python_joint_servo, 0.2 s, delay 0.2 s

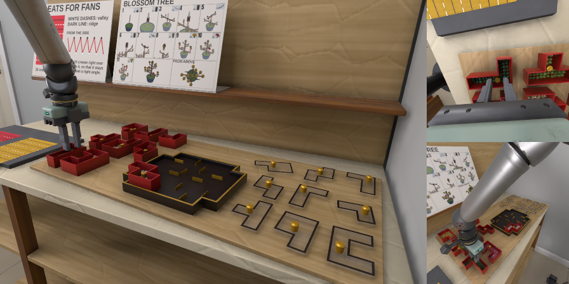R joints 0 38 21 103 -19 42 -53, 536 147 57, 0 0 -100, 100 -9 0, 24. Torso joints 458. Base. Camera -8 -549 346, 86 38 -33, 41 -91 1
arm.servo_j([-0.005, 0.669, 0.370, 1.805, -0.337, 0.731, -0.920])
arm.gripper.move(0.024)
torso.move(0.458)
base.move(0.000, 0.000, 0.000)

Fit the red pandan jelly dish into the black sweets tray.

arm.servo_j([-0.017, 0.701, 0.354, 1.810, -0.353, 0.692, -0.906])
